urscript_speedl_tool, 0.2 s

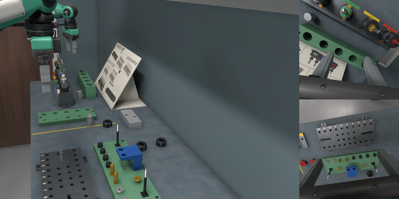R -265 235 671, 0 100 0, -40 0 92, 110. L -426 330 1501, 0 100 0, -66 0 75, 60. Base. Camera 568, 2 38 93, 100 -6 0

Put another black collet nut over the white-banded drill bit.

speedl(in_tool([-0.001, -0.002, 0.001, 0.00, 0.00, 0.00]), a=5) # right
rq_move(0) # right
speedl(in_tool([-0.106, -0.104, 0.010, -0.02, -0.02, -0.61]), a=5) # left
rq_move(115) # left
set_base([0.000, 0.000, 0.00])
